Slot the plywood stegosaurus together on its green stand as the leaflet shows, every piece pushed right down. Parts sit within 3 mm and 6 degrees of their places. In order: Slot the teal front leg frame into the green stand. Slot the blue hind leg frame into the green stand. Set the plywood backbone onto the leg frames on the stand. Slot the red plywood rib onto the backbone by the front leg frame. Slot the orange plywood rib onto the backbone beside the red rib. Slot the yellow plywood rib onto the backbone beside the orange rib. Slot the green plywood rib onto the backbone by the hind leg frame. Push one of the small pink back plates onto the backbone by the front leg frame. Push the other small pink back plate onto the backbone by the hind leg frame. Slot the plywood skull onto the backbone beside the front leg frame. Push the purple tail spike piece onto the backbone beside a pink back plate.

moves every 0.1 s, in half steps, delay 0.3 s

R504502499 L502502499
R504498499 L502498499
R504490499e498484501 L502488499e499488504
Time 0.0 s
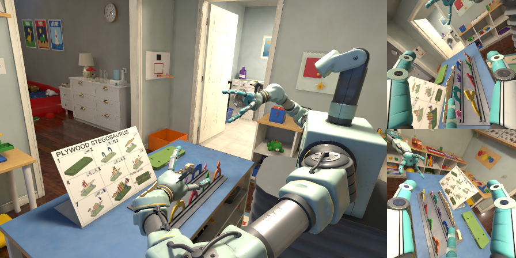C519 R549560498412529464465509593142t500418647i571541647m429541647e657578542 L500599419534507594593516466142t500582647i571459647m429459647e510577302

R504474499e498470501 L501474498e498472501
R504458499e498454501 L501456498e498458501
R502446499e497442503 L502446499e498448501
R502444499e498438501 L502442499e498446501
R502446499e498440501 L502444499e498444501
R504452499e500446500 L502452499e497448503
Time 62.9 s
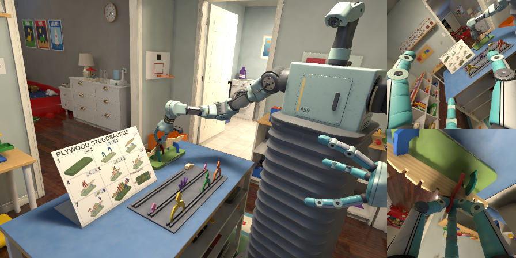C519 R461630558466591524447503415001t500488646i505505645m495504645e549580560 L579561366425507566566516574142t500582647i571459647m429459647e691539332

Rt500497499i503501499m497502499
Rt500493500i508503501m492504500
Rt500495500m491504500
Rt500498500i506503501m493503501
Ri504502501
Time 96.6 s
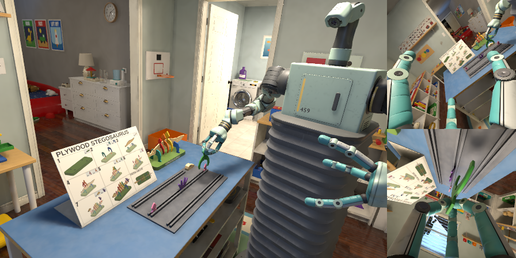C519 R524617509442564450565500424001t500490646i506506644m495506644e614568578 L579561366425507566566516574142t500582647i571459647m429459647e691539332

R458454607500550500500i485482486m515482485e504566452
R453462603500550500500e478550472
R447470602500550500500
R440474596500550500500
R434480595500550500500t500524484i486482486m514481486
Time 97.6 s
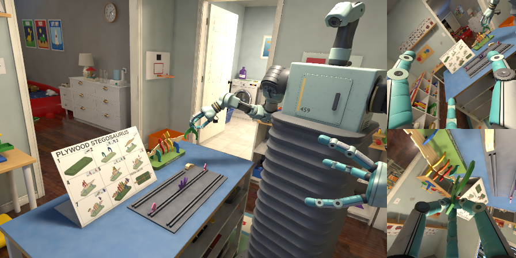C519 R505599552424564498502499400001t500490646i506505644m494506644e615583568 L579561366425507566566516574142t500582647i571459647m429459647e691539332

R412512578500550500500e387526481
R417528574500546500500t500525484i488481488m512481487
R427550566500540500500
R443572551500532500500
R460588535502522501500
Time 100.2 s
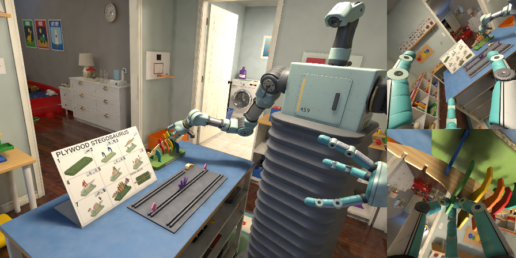C519 R474628580436565542445500416001t500489646i506505644m494505644e581599554 L579561366425507566566516574142t500582647i571459647m429459647e691539332

R501506502t500527482
hold
Rt500514492i494493495m507493495
R502504501t500499500i499500500m501500500
R502502501t500498500i501501500m499501500
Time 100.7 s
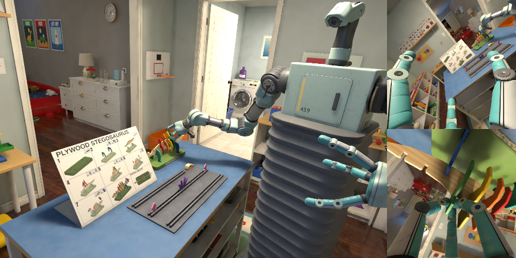C519 R474628580436565542445500416001t500489646i506505644m494505644e581599555 L579561365425507566566516574142t500582647i571459647m429459647e691539332

Rt500498500i503501500m498501500
Rt500497500i504501500m497501500
Rt500494499i507503500m493503500
Ri507503501m492503501
Rt500497500i506503502
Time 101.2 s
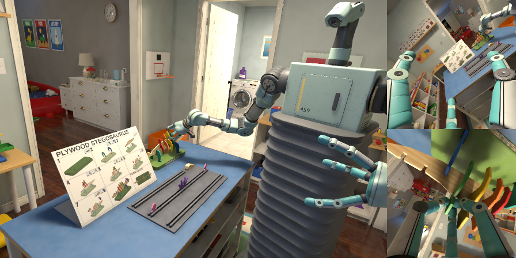C519 R474628580437565541445500416007t500486647i508506644m492507645e581599555 L579561366425507566566516574142t500582647i571459647m429459647e691539332

R502498501i504502502m496501502
R507482498i503501501
R515460489500498500500i503501501
R526436472500494500500
R538424448500488500500
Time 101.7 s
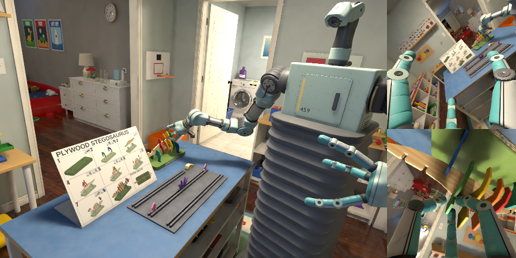C519 R474628580437565541445500416021t500480646i514509646m484509646e581599555 L579561366425507566566516574142t500582647i571459647m429459647e691539332

R542436418500476500500
R544460394500466500500e543502503
R540492378500456500500e548504500
R535514371500454500500
R532528368500452500500
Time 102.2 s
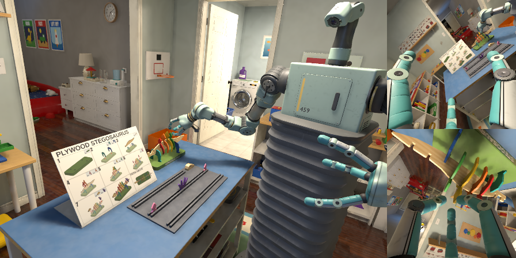C519 R480615570433565536452500412024t500480646i517510646m483510647e585598556 L579561366425507566566516574142t500582647i571459647m429459647e691539332

R528534367499450502500
R526536366498450501500
R522534367498450501500
R518534368498450499500
R512534367500450500500e484500500
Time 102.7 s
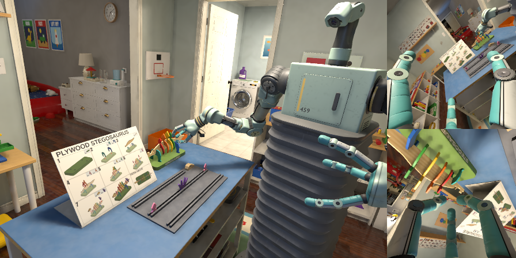C519 R486618543425565513483500401024t500480646i517510647m483510647e594599556 L579561365425507566566516574142t500582647i571459647m429459647e691539332

R506534365500450500500e469502498
R500534366499450502500e458504495
R493534366500450500500e443502496
R487534366498450499500e429500494
R481532367498450499500e414498490
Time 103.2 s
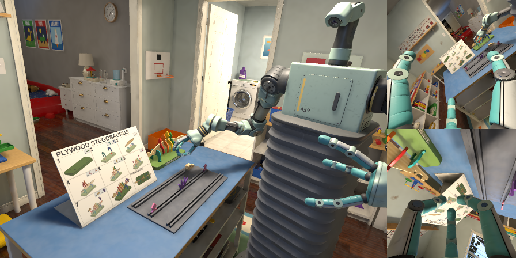C519 R489625514425565487518500402024t500480646i517510647m483510647e595599555 L579561365425507566566516574142t500582647i571459647m429459647e691539332

R476532368498450499500e404496488
R471532371500450500500e393494481
R468532370500450500500e387492473
R465532371500450500500
R465532371500452500500
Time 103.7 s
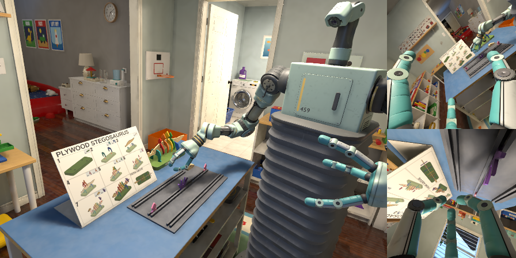C519 R485632486434565461550500414024t500480646i517510647m483510647e581600553 L579561365425507566566516574142t500582647i571459647m429459647e691539332

R466530377500454500500
R469526387499458502500
R474520411499466502500e416484449
R482516433498474499500e439488455
R490510460e462494470
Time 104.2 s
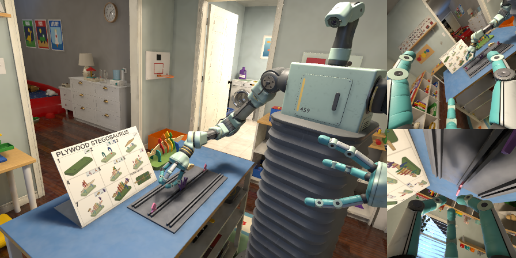C519 R479638461449565443574500433024t500480646i517510647m483510647e558597546 L579561365425507566566516574142t500582647i571459647m429459647e691539332

R497506481498492499500
hold
hold
R500500500500500500500
hold
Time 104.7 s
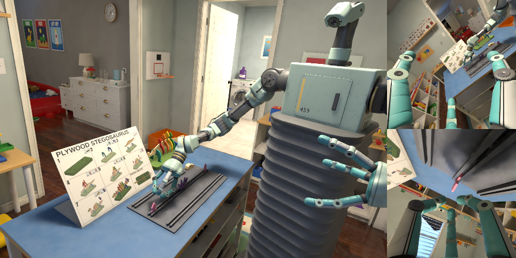C519 R475641447459564435585500447024t500480646i517510647m483510647e546595538 L579561365425507566566516574142t500582647i571459647m429459647e691539332

hold
hold
R500516494
R495530486501500498500
R491548479
R489556479
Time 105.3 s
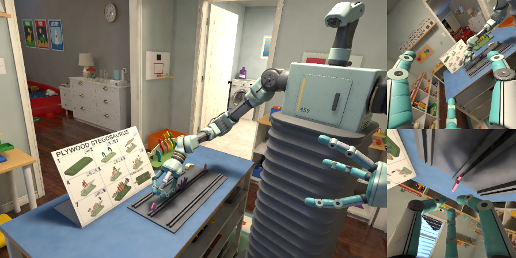C519 R475641447459564435585500447024t500480646i517510647m483510647e545595538 L579561365425507566566516574142t500582647i571459647m429459647e691539332

R488554482
R489546487
R493530494
hold
hold
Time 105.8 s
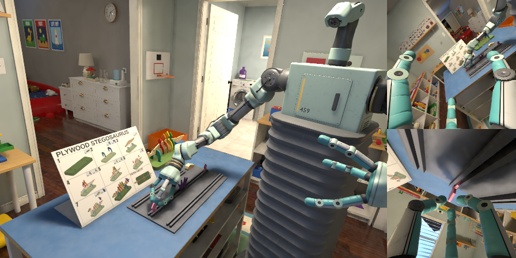C519 R474648444460565435585499447024t500480646i517510647m483510647e544597532 L579561365425507566566516574142t500582647i571459647m429459647e691539332

hold
Rt500504500i497498500m504498500
Rt500505500i496497500m505497500
Rt500505500i496497500m505497500
Rt500505500i496497500m505497500
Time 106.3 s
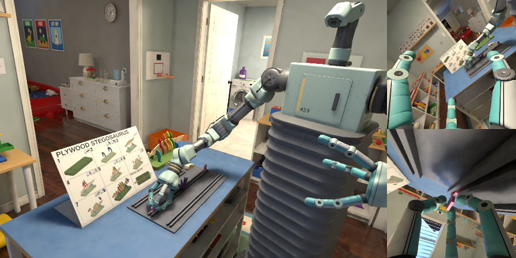C519 R472653443460565435585500447023t500480646i517510647m483510647e544598530 L579561366425507566566516574142t500582647i571459647m429459647e691539332

Rt500505500i495498500m505497500
Rt500505500i495498500m505497500
Rt500501499i498499499m503498498
Rt500509495i490492493m513492492
R500502500t500518489i480487485m522486483
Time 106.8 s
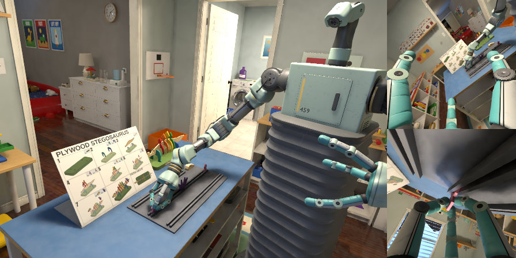C519 R472653442460565435585500447010t500487647i511507647m489506648e544598530 L579561365425507566566516574142t500582647i571459647m429459647e691539332

Rt500524485i476484480m524483479
R500498500i479486483m521484482
R502480501i477486481e499498502
R503460505e501496511
R504442524500508500500t500523485m520483482
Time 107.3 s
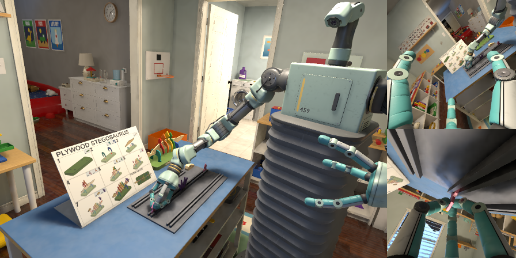C519 R472653442460565435585500447001t500489646i506505644m495505645e544598530 L579561365425507566566516574142t500582647i571459647m429459647e691539332

R506436547500518500500t500523486m523484480
R509446577500532500500
R512460596499540502500
R515474609499546502500t500522486e585524540
R514478613499548502500e591528530
